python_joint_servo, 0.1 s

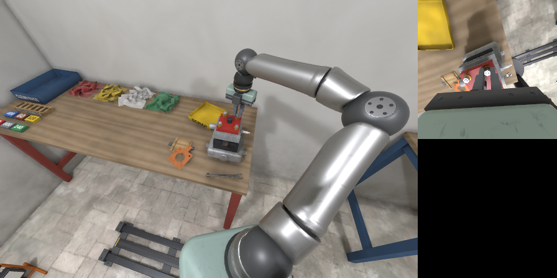R joints 62 52 89 97 -52 85 -105, 535 -82 222, 0 -1 -100, -68 -73 0, 12. Torso joints 471. Head -10 48. Camera 11 136 680, 65 -11 -75, -17 -99 0
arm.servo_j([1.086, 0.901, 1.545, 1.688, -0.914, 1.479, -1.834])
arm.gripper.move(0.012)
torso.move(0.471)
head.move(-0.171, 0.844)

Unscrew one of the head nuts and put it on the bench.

arm.servo_j([1.089, 0.972, 1.612, 1.687, -0.969, 1.536, -2.234])
arm.gripper.move(0.000)
head.move(-0.173, 0.844)
